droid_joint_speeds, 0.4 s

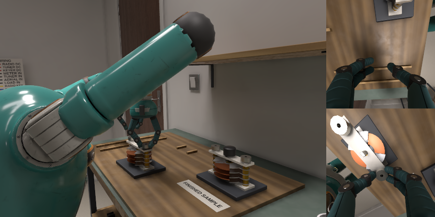R joints 148 54 -94 123 120 -74 125, 349 -36 118, 0 -1 -100, 85 -53 0, 18, tips 0 -18 145, 12 16 146, -12 18 146. L joints 109 82 -55 126 -70 100 -116, 399 218 124, 0 1 -100, -99 13 0, 29, tips 0 24 146, 12 -23 147, -12 -22 147. Torso joints 381. Base. Camera 40 -736 346, 47 87 -15, 87 -48 -4

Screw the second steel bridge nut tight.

[0.17, -0.02, -0.22, -0.01, 0.10, 0.16, 1.31, 0.98, 0.000, 0.000, 0.000, 0.000, 0.000, 0.000, 0.000, 0.000, 0.000, -0.01, 0.00, 0.00, 0.00, -0.01, -0.01, 0.00, 0.77, 0.000, 0.000, 0.000, 0.000, 0.000, 0.000, 0.000, 0.000, 0.000, 0.002, 0.000, 0.000, 0.000]
